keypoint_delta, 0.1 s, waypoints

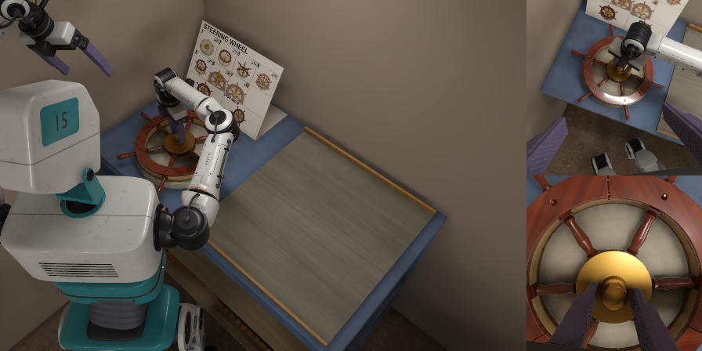R -300 1212 1095, 0 100 0, 58 0 -81, 45. L -462 782 935, 25 93 27, 95 -19 -25, 128. Base. Camera 1311, 0 80 60, 100 0 0

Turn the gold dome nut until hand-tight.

R507464495499500501499500500 L501500501500500498500499498 B500500500
